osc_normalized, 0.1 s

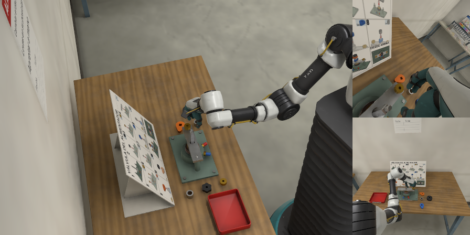R 476 -407 158, 0 0 -100, 2 -100 0, 38, tips 15 20 124, 24 73 125, 6 73 125, -10 40 66, -21 39 59. Base. Camera 1062 681 1562, -28 -61 -74, -88 48 -5

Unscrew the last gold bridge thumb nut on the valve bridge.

[0.026, -0.045, -0.020, -0.003, 0.005, -0.188, 0.22, 0.000, 0.000, 0.000, 0.000, 0.000, 0.000, 0.000, 0.000, 0.000, 0.000, 0.000, 0.000, 0.000, 0.000, 0.000, 0.000, 0.000, 0.000]
